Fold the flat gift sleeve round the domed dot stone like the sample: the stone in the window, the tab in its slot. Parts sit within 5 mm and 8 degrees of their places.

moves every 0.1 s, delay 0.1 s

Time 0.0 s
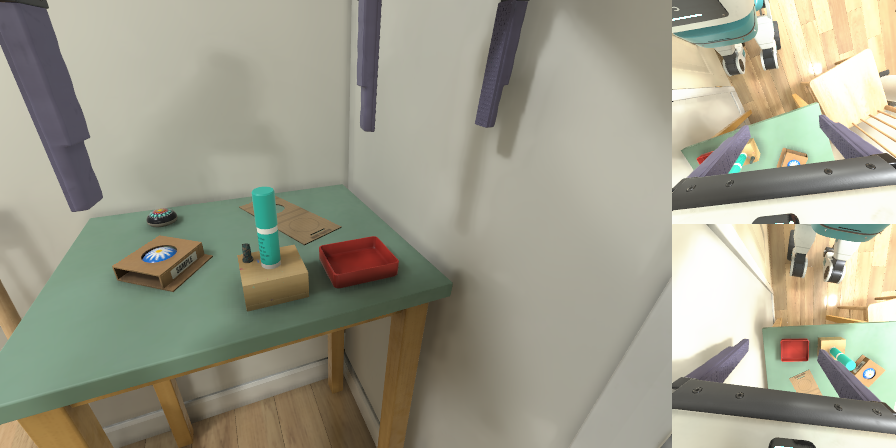C528 R527517341500600500401500484128e535484275 L440522297500600500401500484128e405478235

hold
R500499500 L500499500
R500495500e500495500 L500495500e500495500
R500491500e500490499 L500491500e500490500
R500486500e499485499 L500486500e500486500
R500482500e500482500 L500483500e500482500
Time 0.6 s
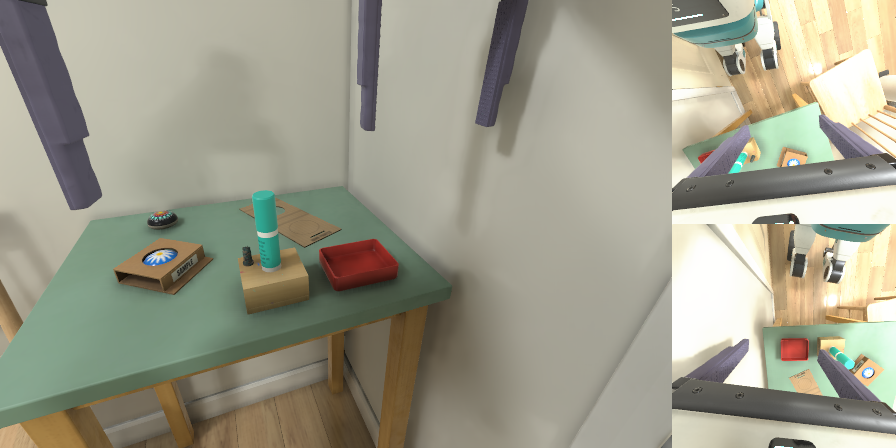C528 R527517341500600500401500484128e535483275 L440522297500600500401500484128e405477235

R500478500e501480501 L500479500e500480500
R500475500e503481504 L500475500e501479501
R500476500e503481503 L500475500e502479501
R500479500e501480501 L500479500e501480500
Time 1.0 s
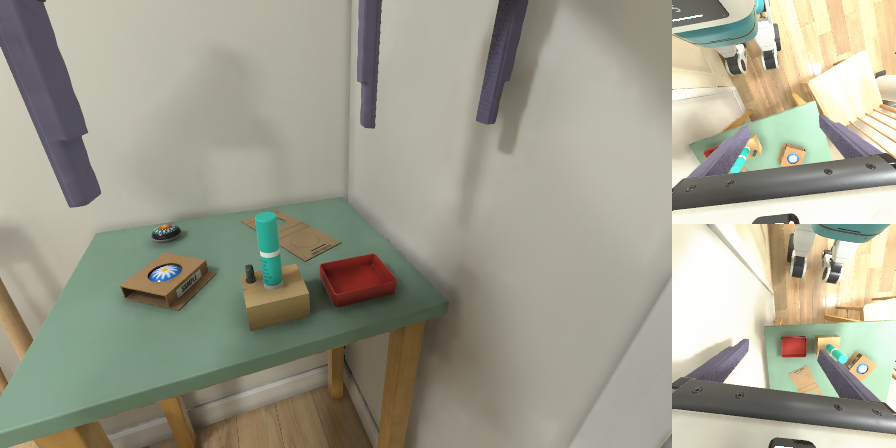C528 R527515341500600500401500484128e536484276 L440521297500600500401500484128e406477235

R500479500e501479500 L500479500e500480500
R500479500e501479500 L500479500e500479500
R500480500e499480500 L500481500e500480500
R500480500e500480500 L500481500e500480500
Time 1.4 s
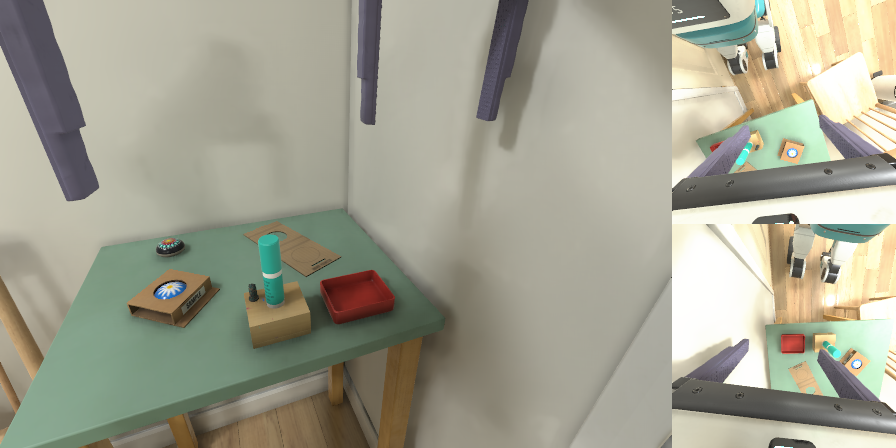C528 R527515341500600500401500484128e536483276 L440520297500600500401500484128e406477235

R500481500e499480500 L500480500e500480500
R500480500e500480500 L500479500e500480500
R500480500e500480500 L500480500e500480500
R500479501e501480500 L500480500e500480500
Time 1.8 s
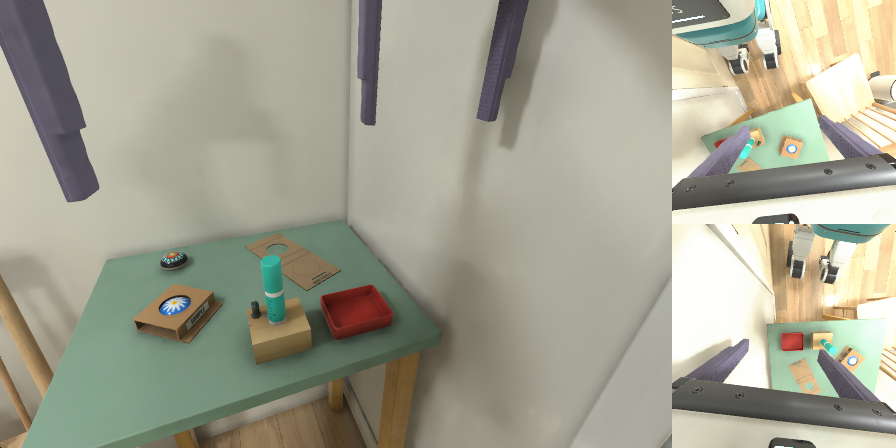C528 R527515340500600500401500484128e536483276 L440520297500600500401500484128e406477235

R500480500e499480500 L500481500e500479500
R500480500e500479500 L500480500e500480500
R500479500e500479500 L500479500e500480500
R500479500e500479500 L500479500e500479500
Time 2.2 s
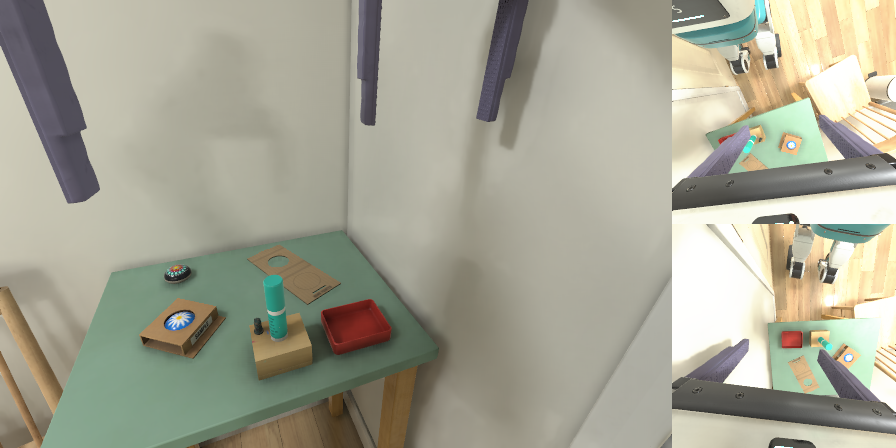C528 R527515341500600500401500484128e537483276 L440521297500600500401500484128e406477235

R500480500e500479500 L500480500e500479500
R500480500e499480500 L500480500e500479500
R500480500e500480500 L500479500e500480500
R500480500e500480500 L500480500e500480500
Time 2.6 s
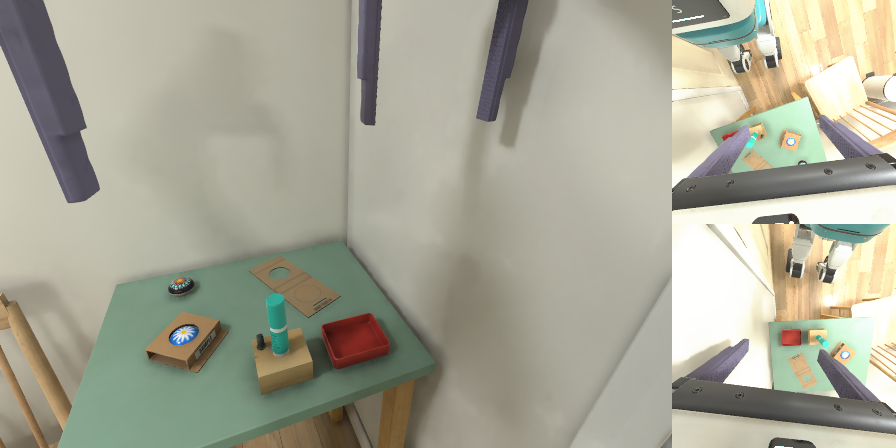C528 R527515341500600500401500484128e536483276 L440521297500600500401500484128e406477235

R500479500e500480500 L500480500e500480500
R500480500e499480500 L500481500e500480500
R500481500e499480500 L500481500e500480500
R500483500e497480499 L500482500e499480500
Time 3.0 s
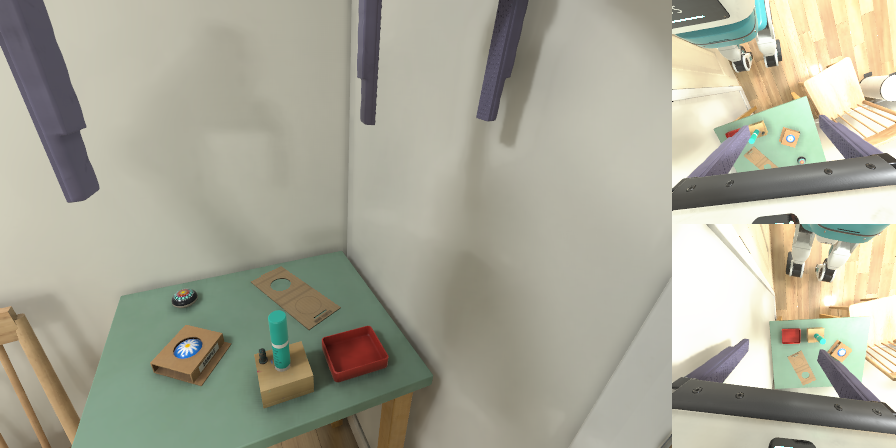C528 R527515341500600500401500484128e536483276 L440521297500600500401500484128e406477235

R500486500e495478495 L500486500e498481499
R500491500e497484496 L500491500e498487499
R499495500e499494499 Le499495500
hold
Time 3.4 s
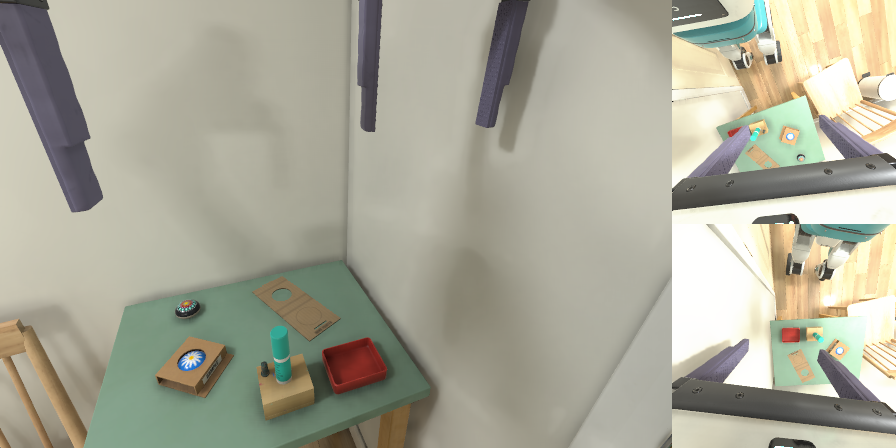C528 R527517341500600500401500484128e535484275 L440523297500600500401500484128e405478235

L500499500
R500500500
hold
hold
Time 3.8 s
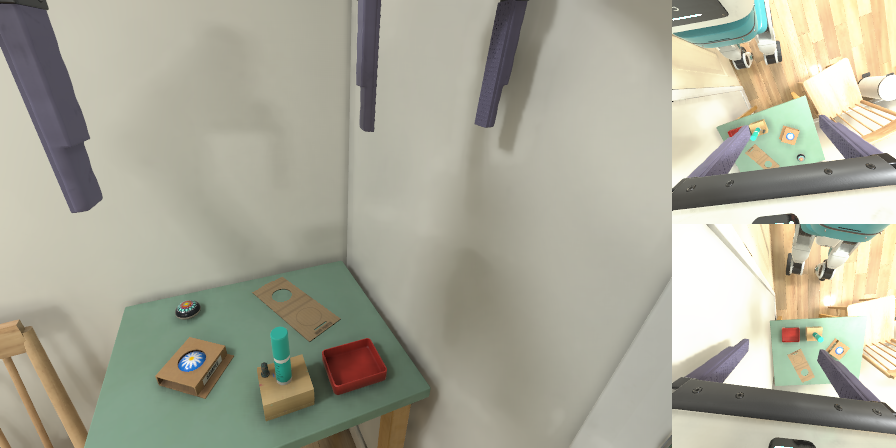C528 R527517341500600500401500484128e535484275 L440522297500600500401500484128e405479235

B500500506
B500500520
B500500537
R498499500 B500500551
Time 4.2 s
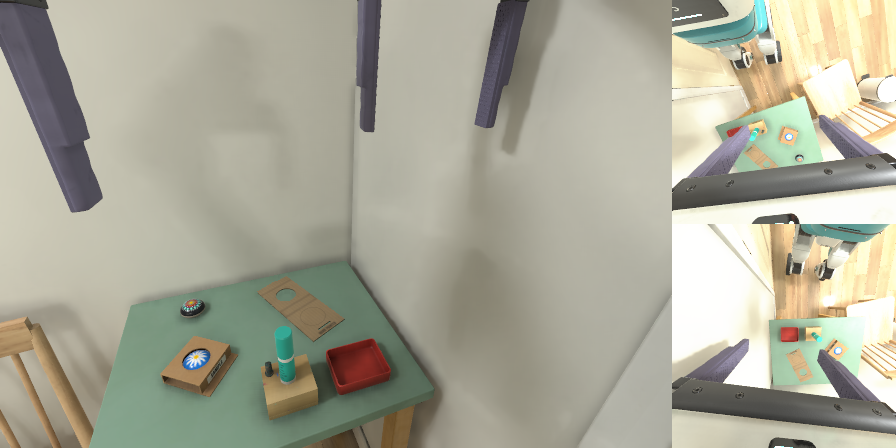C528 R527517341500600500401500484128e533484275 L440522297500600500401500484128e405478233

R498499500 L498500499 B500500560
B500500564
B500500562
B500500553
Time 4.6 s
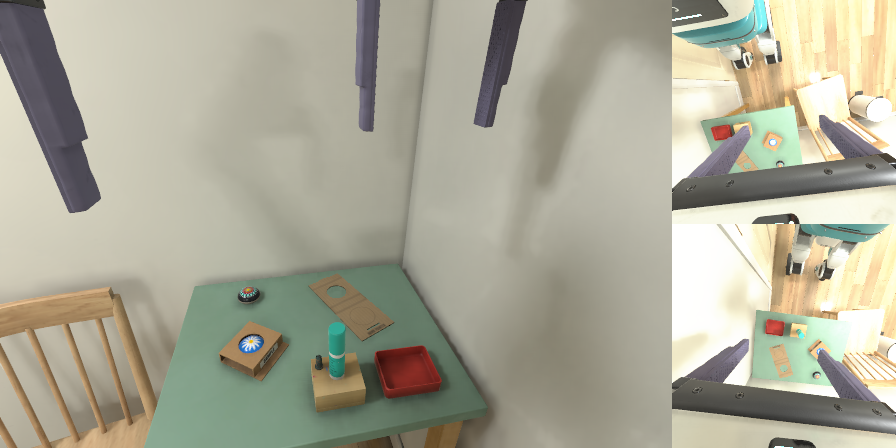C528 R527517341500600500401500484128e533484276 L440522297500600500401500484128e404479232

B500500540
B500500524
L502500501
R502500500
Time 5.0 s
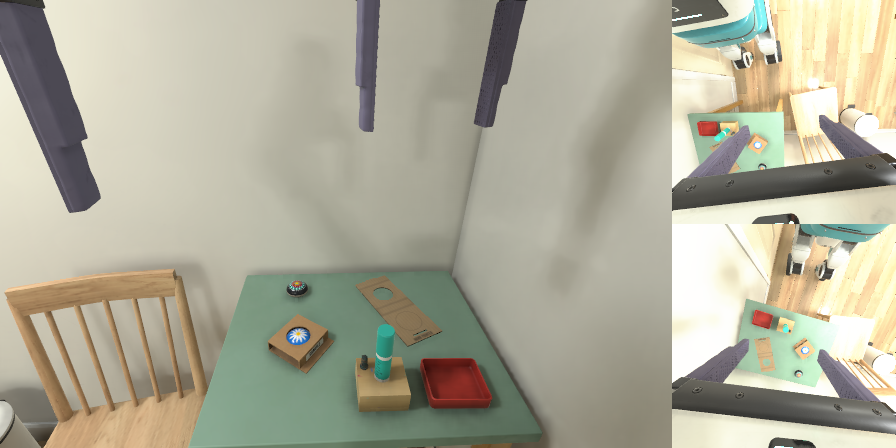C528 R527517341500600500401500484128e535485275 L440522297500600500401500484128e405479235

hold
hold
hold
hold
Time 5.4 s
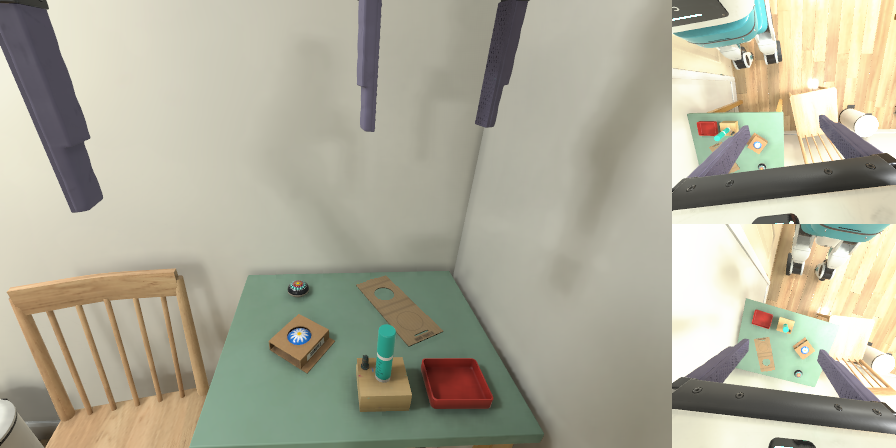C528 R527517341500600500401500484128e535484275 L440522297500600500401500484128e405479235

hold
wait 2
R500502501500500501500
R499504503500500502500
R499506506499501503500
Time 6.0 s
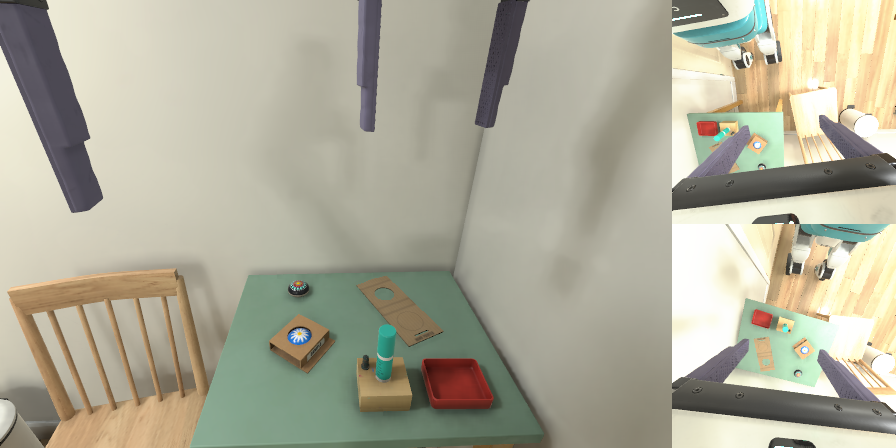C528 R527517341499600500401499484128e535484275 L440522297500600500401500484128e405479235

R499508508499501504500e500507509
R499511510499501505500e498508509
R498512511499501506500e500508510
R498513513499501507500e502510511
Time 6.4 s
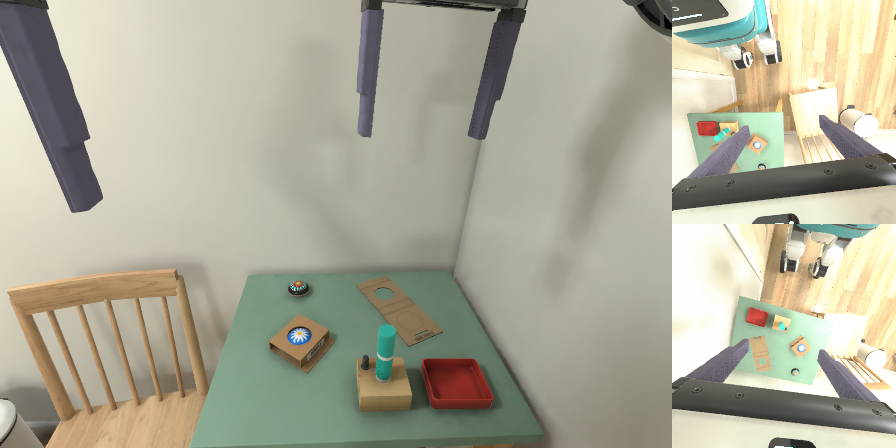C528 R526521345492600498401492485128e535488279 L440522297500600500401500484128e405478235

R498515515500501507500e501511512
R498516518501501507500e501512512
R497516520501502508500e501514514
R497517521502502509500e500515515
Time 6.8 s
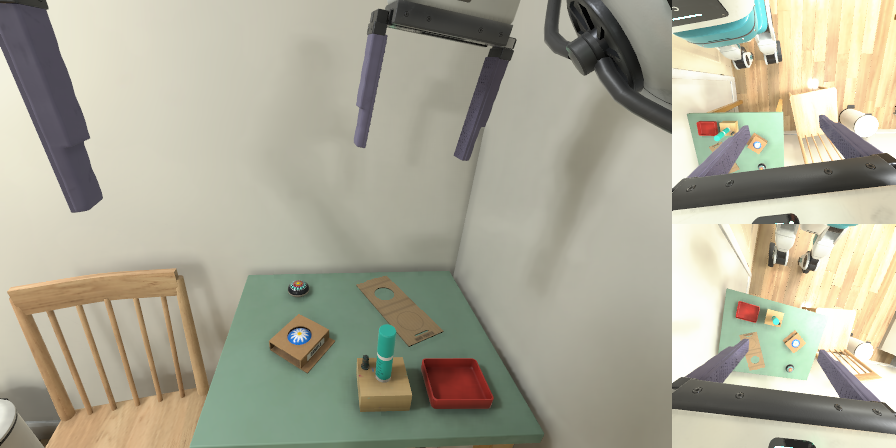C528 R525528352481598499403481487128e536493285 L440522297500600500401500484128e405478235

R498518522503501509500e500516514
R497518524503501509500e502519515
R497517525504501508500e502520515
R497517526506500508500e501521514
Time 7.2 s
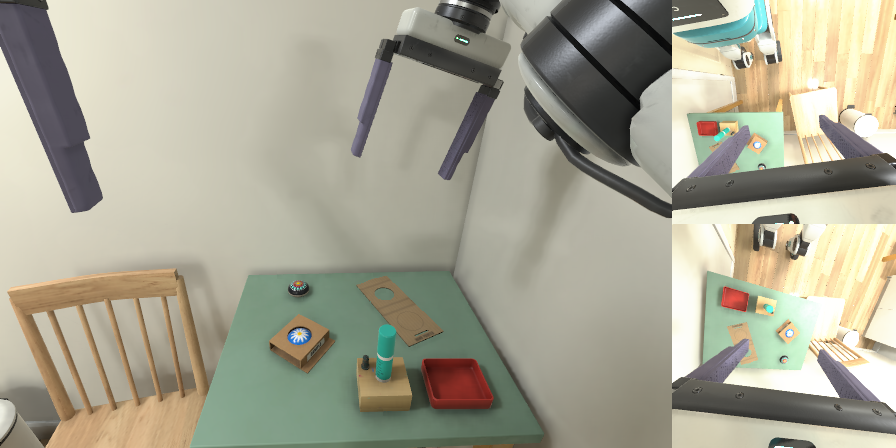C528 R524536362468595503406469488128e537501292 L440523297500600500401500484128e405479235

R496517526506500508500e501523513
R495517526507499507500e500524514
R494517526508498507500e499525513
R492517525508497507500e501527511
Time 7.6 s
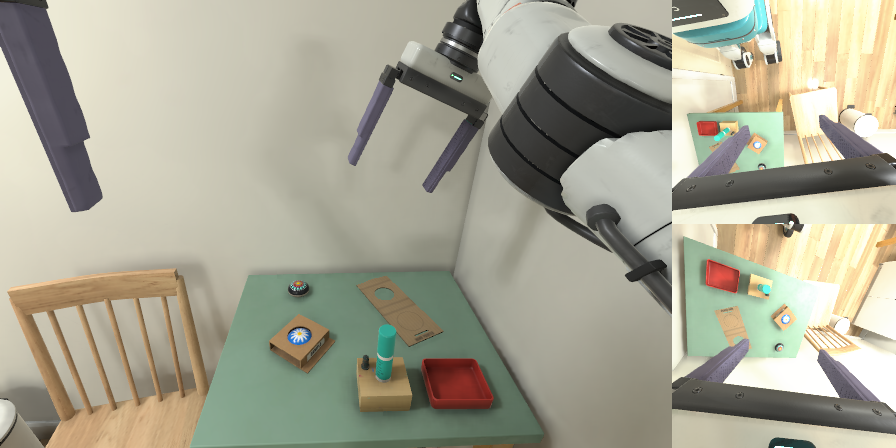C528 R522543373458590511410460483128e538512298 L440522297500600500401500484128e405478235

R490516523509496506500e500528511
R487517520509495505500e498528510
R484518517508494504500e499528508
R481519514508493504500e499529508
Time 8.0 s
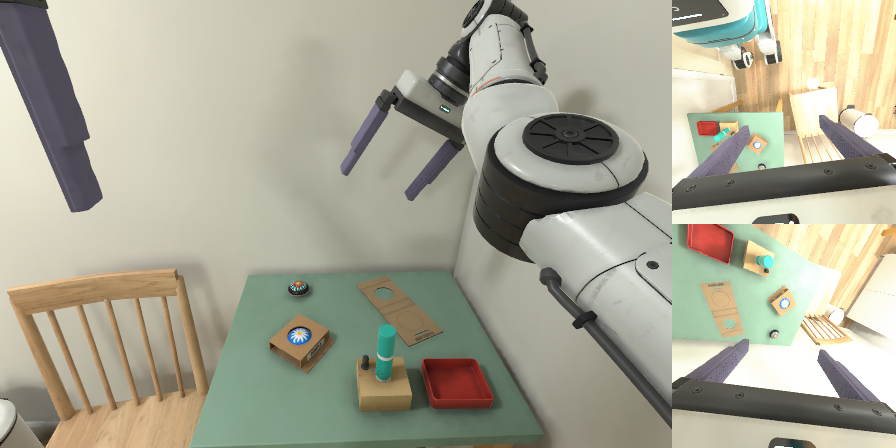C528 R518551382450585519415456472128e538524302 L440522297500600500401500484128e405479235

R478520511508491504500e500530507
R476521507507490504500e500528505
R475523503506489504500e501529503
R475526500507488503500e500531502 Le499501500
